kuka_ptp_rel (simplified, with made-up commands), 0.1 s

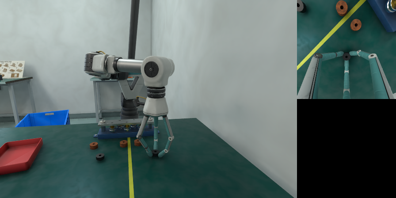R joints 120 17 -101 58 103 -88 -54, 834 -136 12, 0 0 -100, -7 100 0, 22, tips 0 -17 199, 15 9 199, -15 9 199. Torso joints 119. Base. Camera 1295 -349 329, -90 37 -24, 38 93 0

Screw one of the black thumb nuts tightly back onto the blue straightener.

PTP_REL {A1 0.82, A2 0.00, A3 0.15, A4 0.06, A5 0.42, A6 -0.74, A7 -5.41}
GRIP(6.8)
